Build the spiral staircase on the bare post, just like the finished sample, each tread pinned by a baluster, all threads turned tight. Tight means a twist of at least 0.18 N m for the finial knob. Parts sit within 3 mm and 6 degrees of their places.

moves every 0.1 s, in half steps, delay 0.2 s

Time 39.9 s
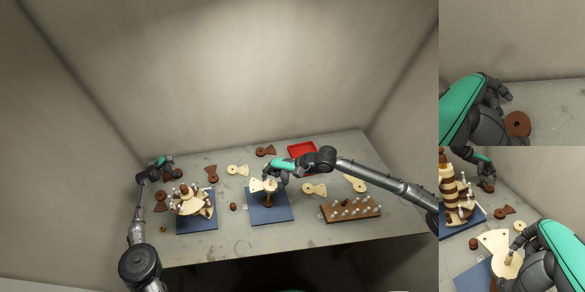C552 R524680341466590472437500578028t515516625i515574625m506545562r490543556l478542551e629649293 L421709383538591519545500410040t515491625i515415626m506457574r490460566l479461560e431648271

R498584498
R498582498e496526496
R498576498
R498558498
R498540498
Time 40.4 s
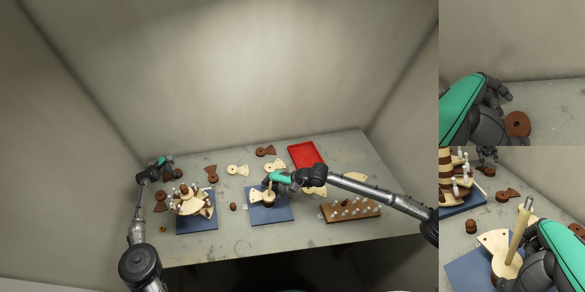C552 R523702341466590472437500578028t514516625i515574625m506545562r490543556l478542551e628658292 L421709383538591519545500410040t515491625i515415626m506457574r490460566l479461560e432648271

R498524498
R498512498
R498504498
hold
hold
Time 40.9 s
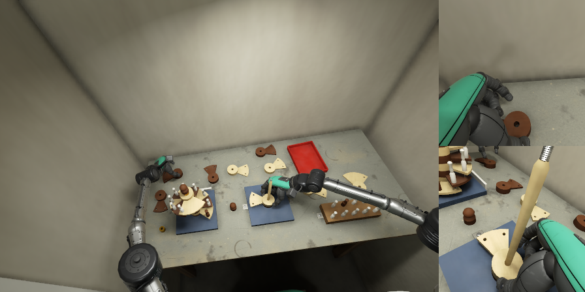C552 R523710341466590473437500578028t514516625i515574625m506545562r490543556l478542551e628661291 L421709383538591519545500410040t515491625i515415626m506457574r490460566l479461560e432648271

R498502498500498500500t501509499i501491499
Rt499500500i500500501
R498502498500498500500t500499500i500501500
Rt500498500i500501500
Rt500498500i500501499
Rt500497500i500502500
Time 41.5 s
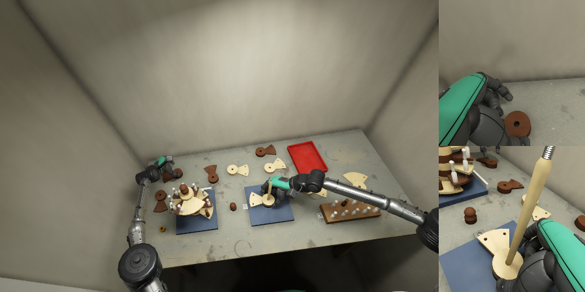C552 R523710341466590472436500577031t514515625i514576626m506545562r490543556l478542551e628661291 L421709382538591519545500410040t515491625i515415626m506457574r490460566l479461560e432648271

Rt501493500i501509500m500499504r500499504l500499503
R502494502t501494500m500498507
R506476505t501497500m500499508r500498507l501498506
R515454508500502500500m500500507l501499503
R542436504502500498500m500500505r500500503l500500503
R571432498505496494500r500500502l500500502
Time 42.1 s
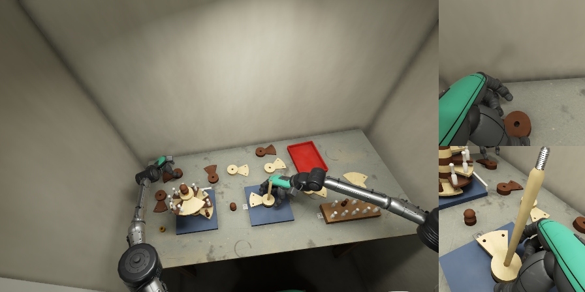C552 R524707342466590472436500577041t515508625i515585626m506543570r490541561l478540555e628661291 L421709383538591519545500410040t515491625i515415626m506457574r490460566l479461560e431648271

R589440491505492492500r500500502
R600456485505490492500m500500501e561466456
R606472483507490493500r500500502l501500501
R611486482507490491500r500499501
R613500480505488490500l501500501
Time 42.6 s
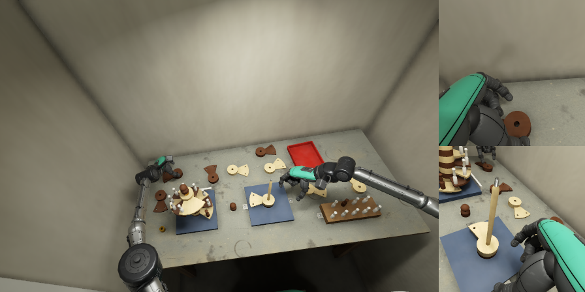C552 R545693340472593475433499574041t515508625i515585626m506543574r490541565l478540558e640653284 L421709383538591519545500410040t515491625i515415626m506457574r490460566l479461560e432648271

R613506482507488491500
R611514482507488491500l500499501
R609518481507490491500
R602518483507490493500
R592516484507492495500
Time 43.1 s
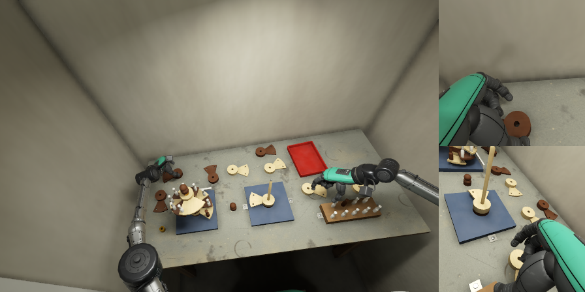C552 R575694336481596480426499567041t515508625i515585626m506543574r490540566l479539559e655649267 L421709383538591519545500410040t515491625i515415626m506457574r490460566l479461560e432648271

R568512487505494494500
R543508493502496496500
R525504497500496498500 L500500500
R512502499500498498500
hold
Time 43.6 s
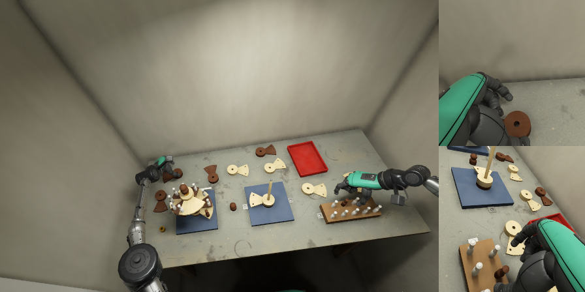C552 R594697333486598484422499563041t515508625i515585626m506543574r490540566l478539560e661645254 L421709382538591519545500410040t515491625i515415626m506457574r490460566l479461560e432648271

R502500500
hold
R500500500
Rt500502500i500498500
Rt500507500i500493500
R500502500t500511500i500489500
R500504500t500510500i500489500
Rt500510500i500488500
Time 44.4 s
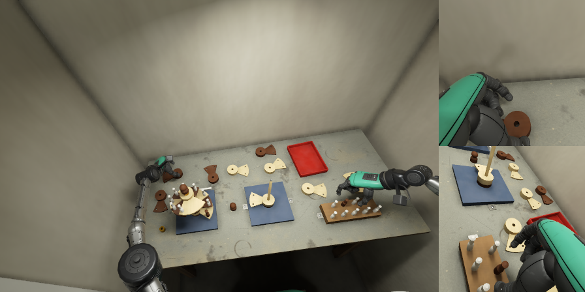C552 R595697333487598484422500562035t515512625i515581626m506543574r490540566l478539560e661645254 L421709382538591519545500410040t515491625i515415626m506457574r490460566l479461560e431648271

R500502500t500509500i500494500
R500504500t500503500i500495500
Rt500504500
R500504498t500503499i500494499
Rt500502500i499499500
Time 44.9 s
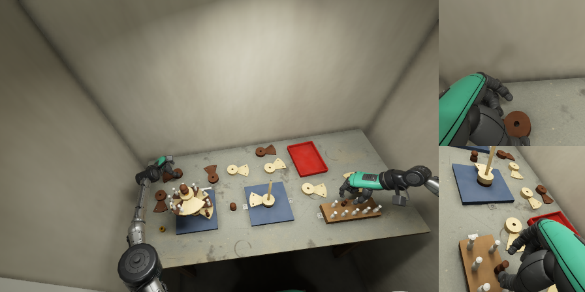C552 R595698333487598484422500562017t515524625i516569626m506543574r490540566l478539560e661645254 L421709382538591519545500410040t515491625i515415626m506457574r490460566l479461560e431648271

R500504500
R498510500
R498520500
R498530500
R498534502
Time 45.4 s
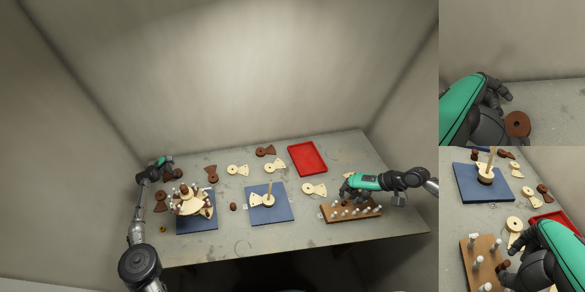C552 R594700333487598484422500562014t515526625i515567626m506543574r490540566l478539560e661645254 L421709382538591519545500410040t515491625i515415626m506457574r490460566l479461560e431648271

R500530500
R500522500
R500512500
R500506500
hold
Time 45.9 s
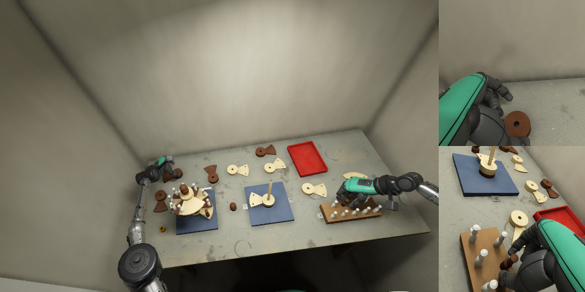C552 R594708333487598484422500562014t515526625i515567626m506543574r490540566l478539560e660647255 L421709383538591519545500410040t515491625i515415626m506457574r490460566l479461560e431648271

hold
R500500500
hold
Rt500503500i501495500
Rt500506500i501493500
Ri501493500
Rt500505500i501493500
Rt500505500i501493500
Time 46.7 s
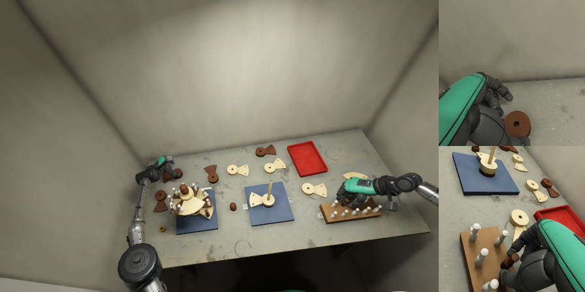C552 R594708333487598484422500562010t515529625i516564626m506543574r490540566l478539560e660647255 L421709382538591519545500410040t515491625i515415626m506457574r490460566l479461560e431648271

Rt500505500
Rt500505498i500493497m500500499
Rt501511496i501489495m500500497r500501498l501501498
R500498498t501515494i502484493r500500497
R500478500i503486495m500500497l501501497
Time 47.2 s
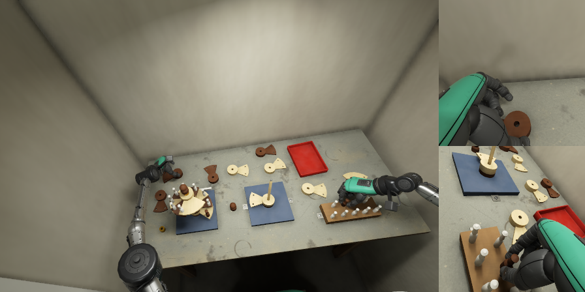C552 R594708333487598484422500562003t515532625i516558627m506543574r490540566l478539560e660647255 L421709382538591519545500410040t515491625i515415626m506457574r490460566l479461560e431648271

R500452500t502515495i503485495m500500497r500500497
R498428502m500500497r500500497l500500498
R489418507m500500497l500500498
R463430524500496500500m500500497r500500497l500500498e486496539
R437450542498490500500
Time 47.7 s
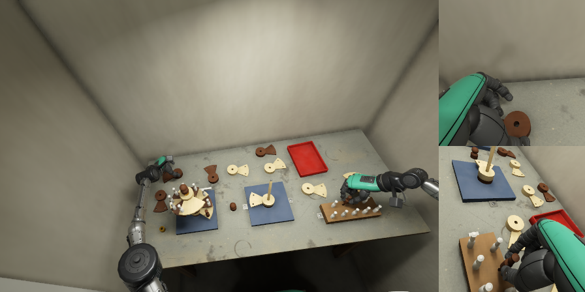C552 R594699333487598484422500562002t515534624i517558626m506544569r490540562l479540556e661646254 L421709382538591519545500410040t515491625i515415626m506457574r490460566l479461560e431648271

R418476552498488500500i501485494m500500497r500501497l500501498
R408500552500488500500
R403510546502488500500m500500497r500501498l500501498
R400510536502490500500
R397510523500490500500e439510566
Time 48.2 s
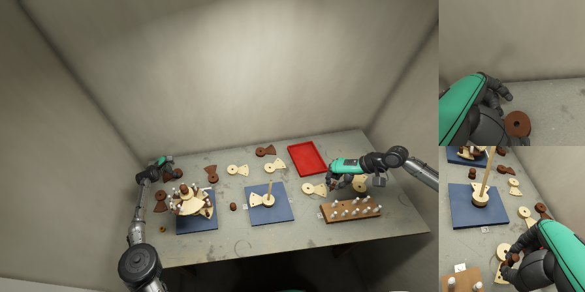C552 R578689343489598482417501556002t515533624i516557626m506544565r490541558l478541553e652648271 L421709383538591519545500410040t515491625i515415626m506457574r490460566l479461560e432648271

R394512515500488500500m500501499r500501499l500501499e437506560
R392510511502488500500
R393510505502488500500
R393510501502488500500t503514496r500501499
R392510496502488500500
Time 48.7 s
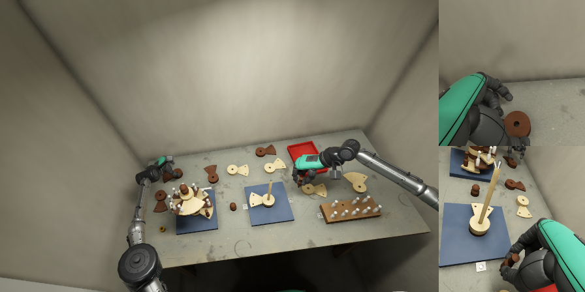C552 R550691349491598481411501546003t515533624i516557626m506545563r490542557l478542551e635652289 L421709382538591519545500410040t515491625i515415626m506457574r490460566l479461560e431648271

R392508496502488500500e420504538
R396508495500488500500e420498532
R404510496500490500500e421500526
R418512495502492500500e432502517
R448516496502494500500
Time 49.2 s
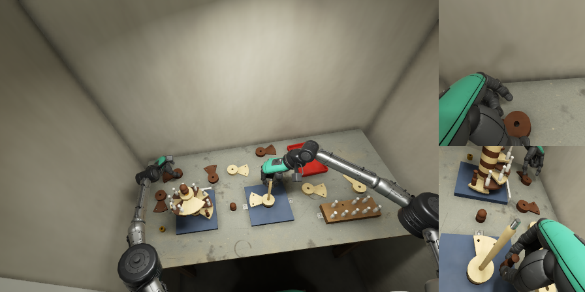C552 R522694348494598480407502536003t516533624i516557626m506545563r490543556l478542551e614653299 L421709382538591519545500410040t515491625i515415626m506457574r490460566l479461560e431648271

R478520498
R494518499
R500510500
R500504500
hold
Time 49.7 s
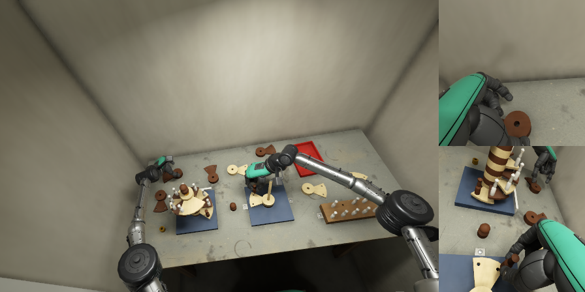C552 R509698348495598481405502532003t516533624i516557626m506545563r490543556l478542551e603655302 L421709382538591519545500410040t515491625i515415626m506457574r490460566l479461560e432648271

R500500500
hold
hold
R498508498500500504500t501515495 L498518498
R496516498502500504500 L496536496
R496518498 L496542498
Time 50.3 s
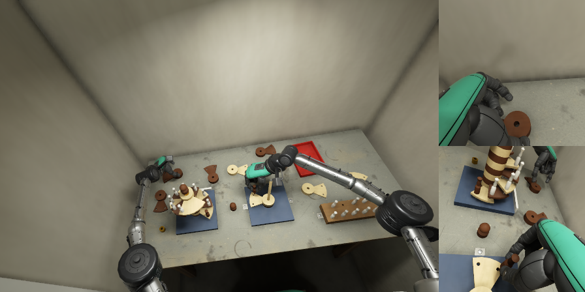C552 R509699348495598481405501532003t516533624i516557626m506545563r490543556l478542551e603655301 L421709382538591519545500410040t515491625i515415626m506457574r490460566l479461560e432648271

R498516500 L498534500
R500516502 L500522498
R502516502500500502500 L500510500
R502516502 L500504500
R502516500
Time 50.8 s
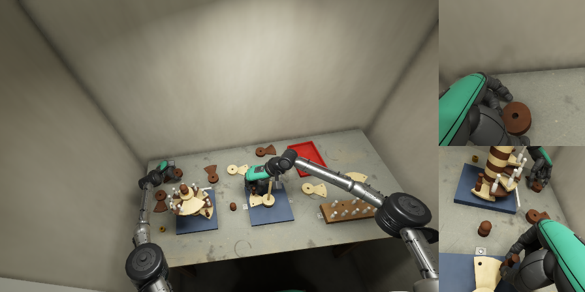C552 R509703348493598481405500532003t515533624i516557626m506545563r490543556l478542551e603658301 L420717382538591519544500410040t515491625i515415626m506457574r490460566l479461560e434653272

R500512500
R500508500
hold
hold
hold
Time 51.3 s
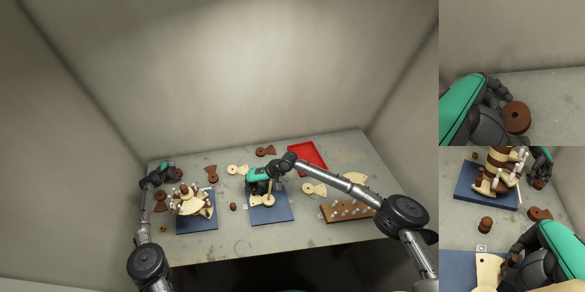C552 R509707348492598481405499532003t515533624i516557626m506545563r490543556l478542551e603660300 L420718382538591519545500410040t515491625i515415626m506457574r490460566l479461560e434654272

Rt501507498i501493498 Lt500494500i500505500
R500500500500498500500t501500500i500499500 Lt500488500i500511500
Rt500499500i500501500 Li500512500
Rt500498500i500501500 Lt500496500i500504500l500500499
Rt500498500i500502500 Lt501485497i502514497m500500498r500500498l500500498
R500496500t500498500i500503500 Lt502472493i503527493m500500497r500500497l501500497
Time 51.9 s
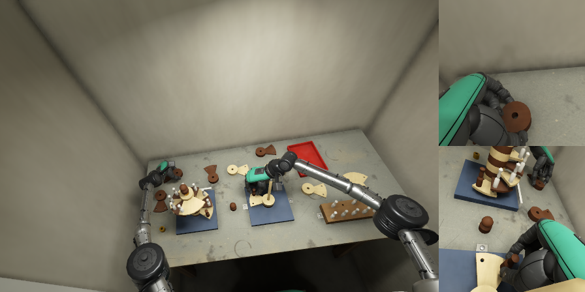C552 R509707348493598481405499531006t515531625i516559626m506545563r490543556l478542551e603660300 L420718382538591519545500410028t515483625i515423626m506457574r490460566l479461560e434654272

R500478500t500494500i499509500m500499504r500500503l501498502 Lt503465489i504533489m500500497
R500454500500502500500t500496500r500499504l500499503 L500496500t503467490m500500497r500500497l501499497
R502436500i499505500m500499508r500498507l501498505 L502476498t503467490i504533490m500500497r500500497
R506424501500498498500i500501499l500499503e507460507 L506452497t502470491i503531491m500500497l500500498
R526418505502492498500m500501504r500500504e513458505 L525430489502496500500t502472492i503528492m500500497r500500497l500500498
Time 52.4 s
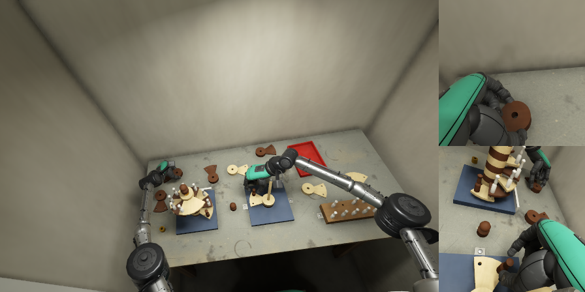C552 R509701348492598481405499532014t515526625i515567626m507544566r490542559l478541553e603658301 L420717382538591518544500410025t515481624i516424625m506457570r490460562l479460556e434654272

R547416509502486500500m500500502r500500502l500500502e522462502 L546418481t502475494i502525494m500500497l500500498
R563416513502482500500m500500502r500500502 L561414472500494500500t502478495i503522495m500500497r500499497l500499498
R567418513502480498500 L570418469498494500500t501480496i502521496m500500497l500499498e472434463
R571422514502478498500m500500502r500500502l500500502 L574418470498494498500t501481496i502519496r499499498e481440470
R575430510504476498500 L574420470498494498500t501482496m500499498r499499498l500499498e487448472
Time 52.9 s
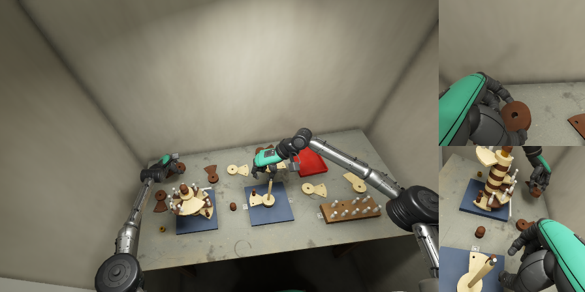C552 R519679350495598483402499521015t515526624i515567625m507543572r490541565l478540557e608648302 L431698378536591521548501412026t515481624i515424625m506457566r491459558l479460553e424640264

R587450499504472498500 L576424468500494500500i502518496e490456479
R596474488504468498500l501499501 L580430466500494500500t501481496i502520496r500499499e496462481
R599502478504468500500 L584434467498494500500t501479495i502522495m500499499r500498499
R596528470504468500500 L588440465498494500500t501477495i502523495
R588546467504470498500 L592448464498492500500i503523495
